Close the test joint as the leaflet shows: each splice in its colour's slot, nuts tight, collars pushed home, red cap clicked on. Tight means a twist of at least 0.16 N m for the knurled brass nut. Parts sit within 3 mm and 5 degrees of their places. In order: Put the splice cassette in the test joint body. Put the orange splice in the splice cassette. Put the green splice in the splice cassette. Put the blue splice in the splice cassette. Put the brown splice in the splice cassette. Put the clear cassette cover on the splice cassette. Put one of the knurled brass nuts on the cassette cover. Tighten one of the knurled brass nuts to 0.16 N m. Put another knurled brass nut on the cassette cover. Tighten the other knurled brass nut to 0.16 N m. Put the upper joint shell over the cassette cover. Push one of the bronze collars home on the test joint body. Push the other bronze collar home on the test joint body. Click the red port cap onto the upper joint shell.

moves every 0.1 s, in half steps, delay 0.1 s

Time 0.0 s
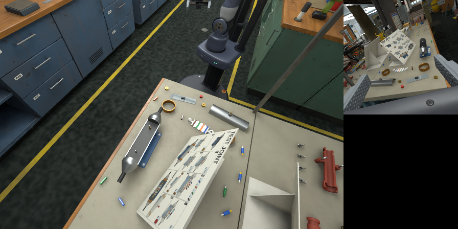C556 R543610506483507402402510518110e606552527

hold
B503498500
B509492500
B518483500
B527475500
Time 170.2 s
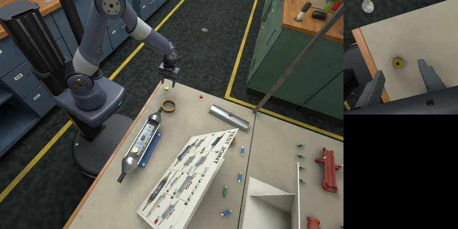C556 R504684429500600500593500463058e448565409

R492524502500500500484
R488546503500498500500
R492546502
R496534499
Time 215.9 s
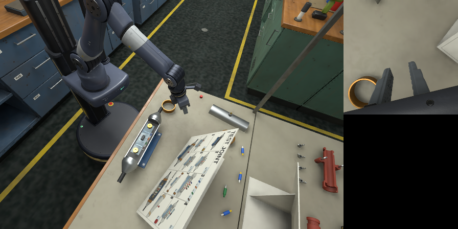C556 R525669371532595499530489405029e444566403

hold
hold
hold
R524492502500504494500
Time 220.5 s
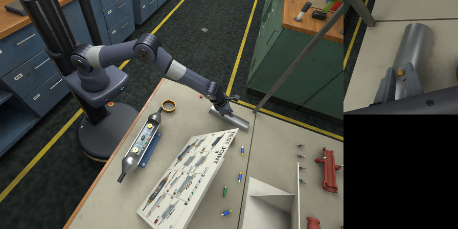C556 R594681379569573497496500400019e478605402

R497450499
R497460499
R497476499
hold
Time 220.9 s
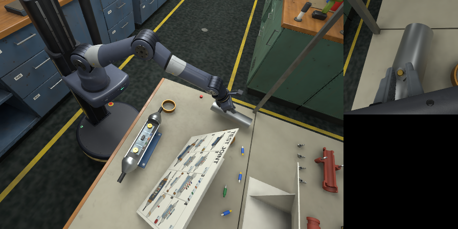C556 R594674379569572497496500400019e477601403

hold
hold
R480484498503502497500
R463472498505504496500
R446462496507506495500
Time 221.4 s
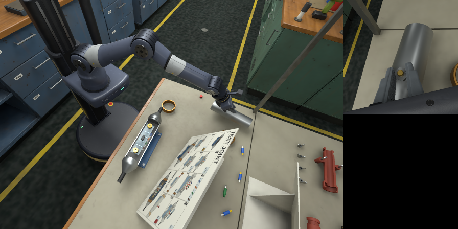C556 R591673379570572497495502400019e474597403

R436462493509508495500
R429460491509510495500
R425458492508512493500
R420458490508514493500
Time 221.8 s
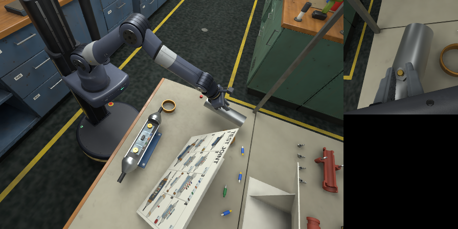C556 R578665377572569497488508401019e463582403

R415460487508516493500
R412462486506518492500
R407462484504520492500
R400464482502522493500
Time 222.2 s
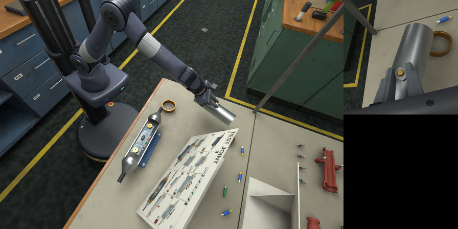C556 R560657374575565490476513404019e449569406

R397468479502524493500
R397474477501526496500
R397476477499528496500
R396478475499528496500
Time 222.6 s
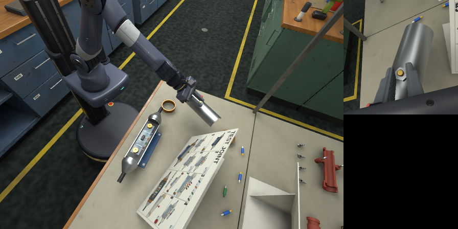C556 R537651369574562476458515410019e433559410

R397482472497528497500
R409488475497526499500
R424492478498522501500
R433492477499522503500
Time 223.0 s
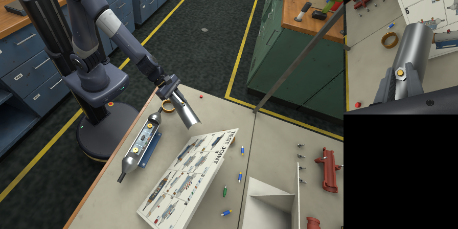C556 R517649364569561460441514420019e421554415

R422492472499526503500
R405496465499530504500
R397498460498534507500
R398500457498536507500
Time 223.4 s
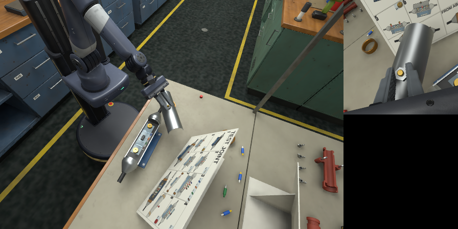C556 R498648357557563447426511434019e412552419

R404502455500536506500
R409504453503536508500
R415506451503536509500
R421508451503534509500
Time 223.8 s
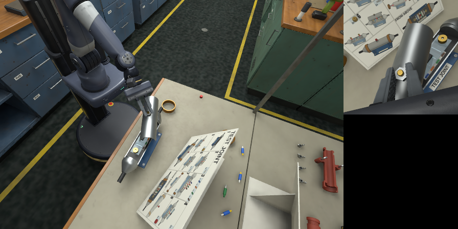C556 R478650347536566435410507457019e407551420

R426508447505534507500
R433508447505534507500
R446506453505530507500
R461504463504522505500
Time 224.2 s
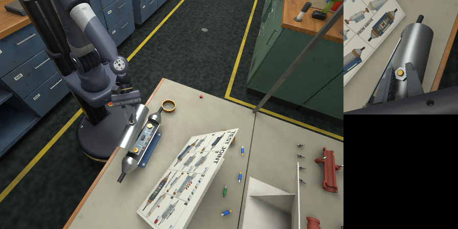C556 R462652336515571431402502481019e409552417

R477502476503512501500
R492496490500504500500
hold
R501496502
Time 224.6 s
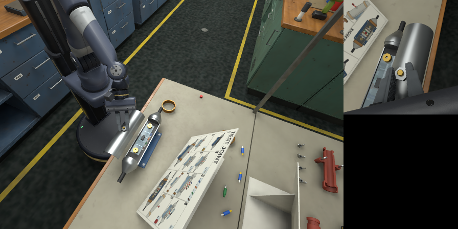C556 R458653332508572431401500489019e410552415

hold
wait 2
R501498502
hold
hold
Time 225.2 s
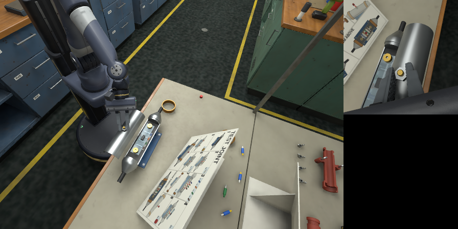C556 R458653332508572431401500489019e410552415

hold
R529500498498500501500
R560504496
R577506496498500501500
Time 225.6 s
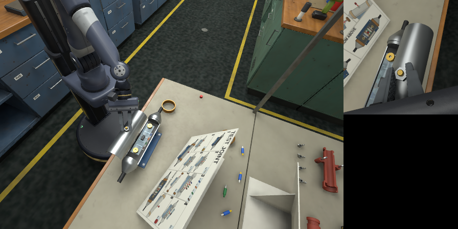C556 R465654332507572431401500489019e415553412

R573506496496500501500
R548516498
R521528499497498499500
R504532501
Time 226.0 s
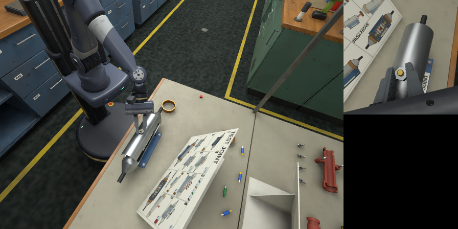C556 R476658331507570429401499489019e424556407

R499528503
R497514503
R499502504
hold
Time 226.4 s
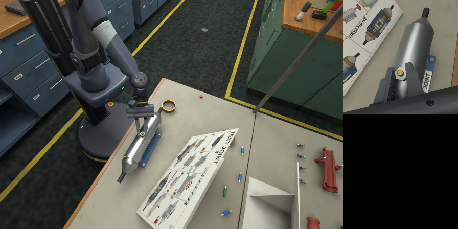C556 R476663332508570429401499488019e427557406

R499496504
R499500503500500500500
R499504503502500499500
R498506501504500499500
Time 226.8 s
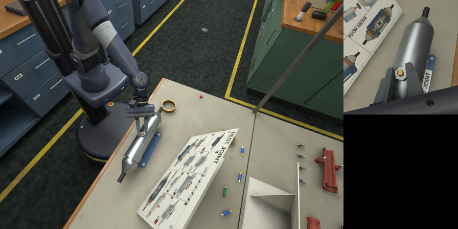C556 R476663332507571430401499488019e427558405

R498506501
R498506501502500499500
R496506501
R496502501
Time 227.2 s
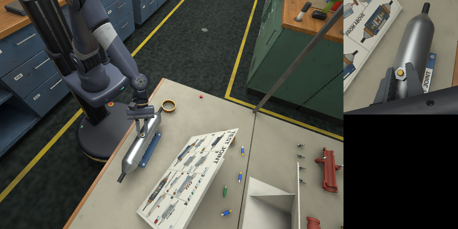C556 R476665331508572431401499488019e428558404

hold
hold
R498504501502500499511
hold
hold
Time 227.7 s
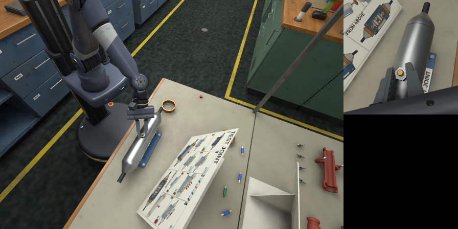C556 R476666332508572432401500488026e428558404

hold
hold
hold
R500472500
R507448502497498499500
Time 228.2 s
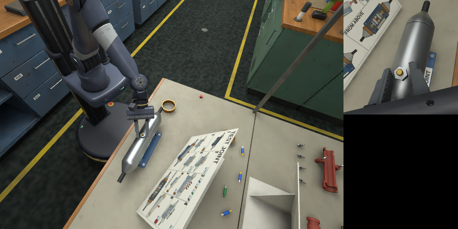C556 R476664332508572432401500488030e427558405

R532446512494490494500
R559458522492482490500
R573472527492474488500
R577482526492468490500
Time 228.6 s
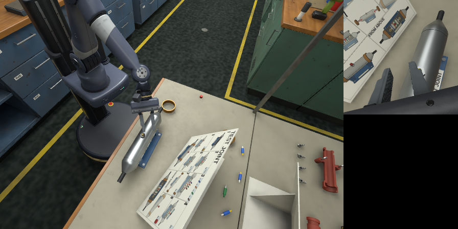C556 R487655336521568430403505476030e424556410

R579490527494466489500
R583494530494464489540
R585496532496464489540
R587498531499464490540
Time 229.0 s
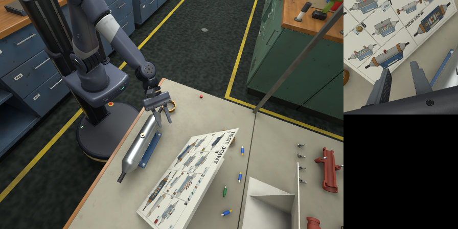C556 R505653342544563435413510452043e427557409

R587502531499462492540
R589502530500462494540
R592506531502462495537
R593508531503464497500
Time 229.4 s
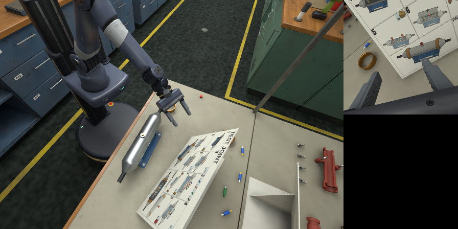C556 R525654349563560451430514430079e435560407

R586510527501468497500
R576508522502470499500
R576510518503472501500
R584514517501470504500
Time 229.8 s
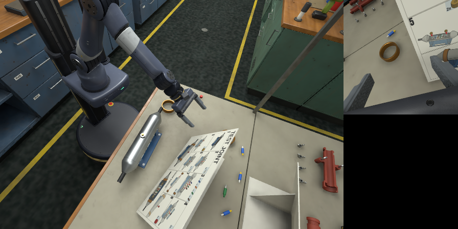C556 R543657354572560467448516416098e444566403

R595520518500468506500
R594524514499468509500
R587526508496472508500
R578528498494478508500
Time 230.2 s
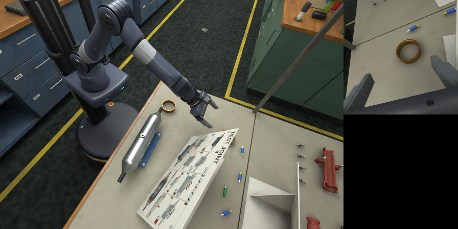C556 R563663358574565483468512406098e456577398

R571530490494482508500
R562530483493486509500
R553532475491488510500
R544534468490492508500
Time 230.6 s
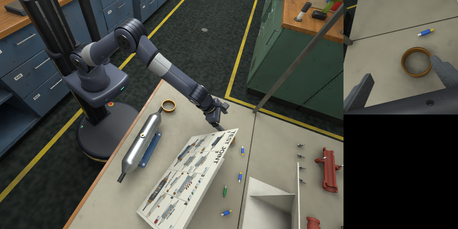C556 R578671354571570488479505402098e467592393

R535534460492496507500
R525532457494500502500
R516526462
R505512479499502496500
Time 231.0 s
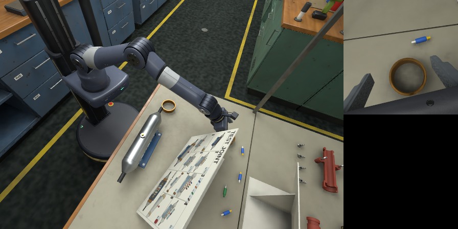C556 R584678346569571486480500402098e473605389

R500502494
hold
hold
R502520506
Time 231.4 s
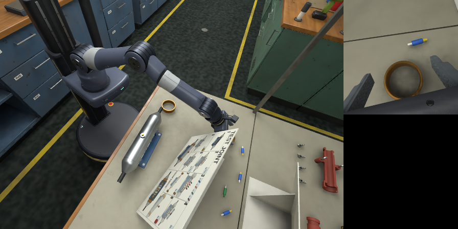C556 R584678345569570486479500402098e473605388

R506544511500498500500
R503550509
R499538504
R498532501
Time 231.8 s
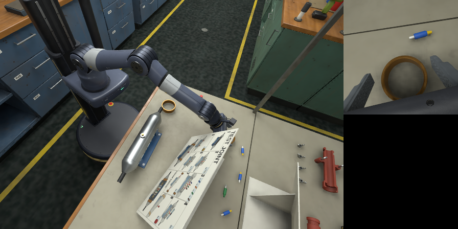C556 R585688347570571486480500402098e475611388

R498528501
R497514499
hold
hold
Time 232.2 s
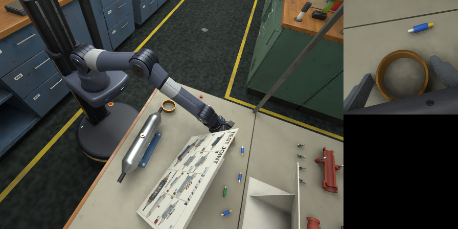C556 R585692347570571486480500402098e476613388

R498498501500500500477
hold
hold
R497498499
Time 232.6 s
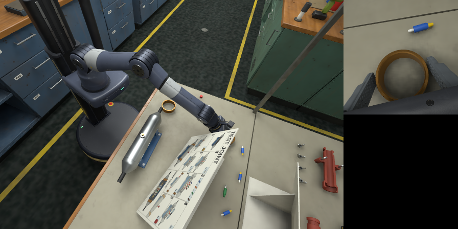C556 R586692347569571486480500402079e476613388

hold
R497498499500500500494
hold
R497490499
R498480501
R498464501
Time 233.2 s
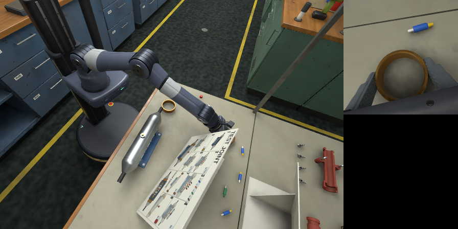C556 R585691347569571486480500402079e476612388

R498456501
R497456499
R496466499
R496478499
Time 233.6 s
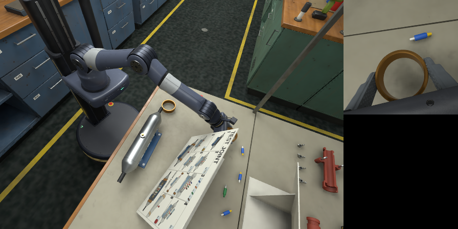C556 R585683347569571486480500402079e474608388

hold
hold
R514484497491496499500
R523468498484490502500
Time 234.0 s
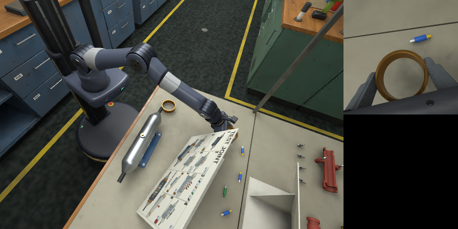C556 R587681346570570485482498402079e475608389

R501454515482484510500
R471446531481480517500
R446450540483480523500
R434466540485482529500
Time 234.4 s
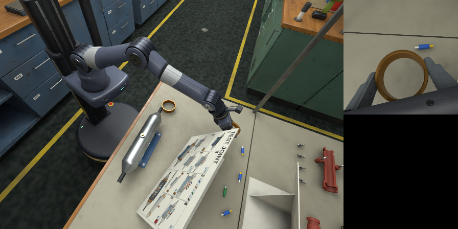C556 R582672352563576484496483402079e472599393

R430476537485484531500
R427482538483482531500
R425486539485482531500
R426490537485482531500
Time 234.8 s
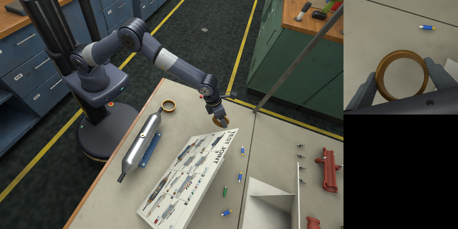C556 R567668360547586482514472405079e466586399

R425494535485482531500
R425496535485484531500
R426498532485484531500
R426502532485482531500
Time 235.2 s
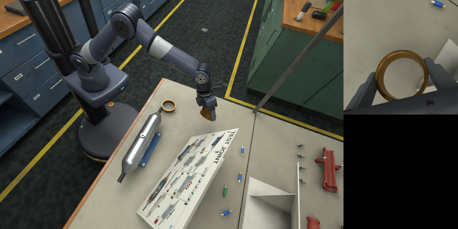C556 R552667367530592476533467412079e461578405

R426504530487482530500
R428506530485482531500
R430506529486482532500
R431508528486484532500
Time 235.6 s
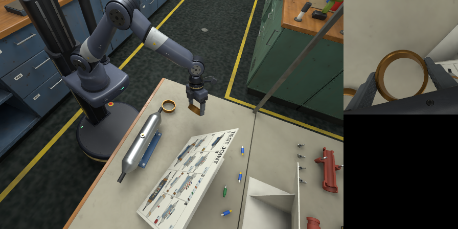C556 R537669373512594469552467421079e457573410

R431510526485484531500
R433512526487482530500
R436510522487482530500
R438510522485482531500
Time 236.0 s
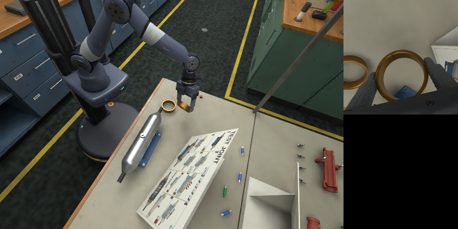C556 R523671379496591460569473433079e455571415

R441512521485482531500
R443512520487482530500
R445514519487482530500
R445514517485482531500
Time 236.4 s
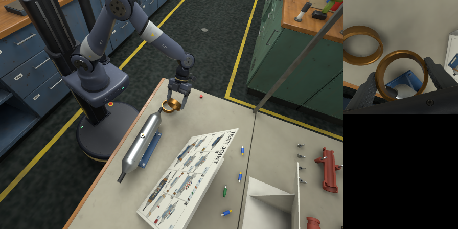C556 R510675383483584449582484446079e456571420

R449512518485484531500
R452510515487484528500
R462510511489486523500
R471508508493490517500
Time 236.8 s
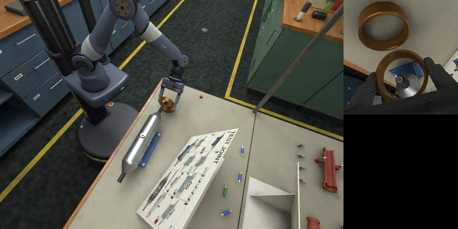C556 R501678386474574438591497458079e458573424

R484502503497494510500
hold
R498498501
hold
R496498495
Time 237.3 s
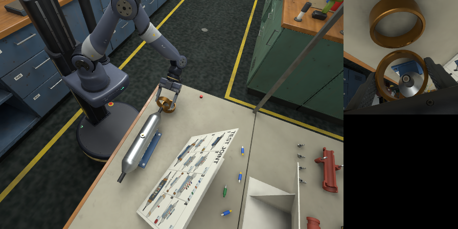C556 R499678386472572436592500460079e459573425

R488498472
R480498448498500501500
R472498431
R467496429
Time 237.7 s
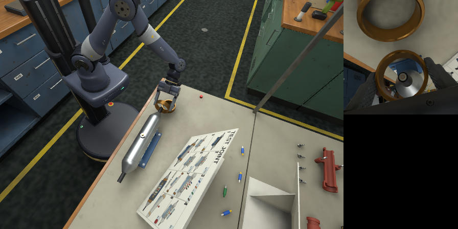C556 R495679377472571436592500460079e457572420

R470496438
R476496451
R482498460
R484498467
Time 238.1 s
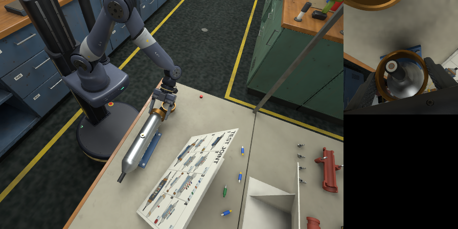C556 R490678365472571436592500460079e455571414

R486498471
R486498473
R486498473
R487498475
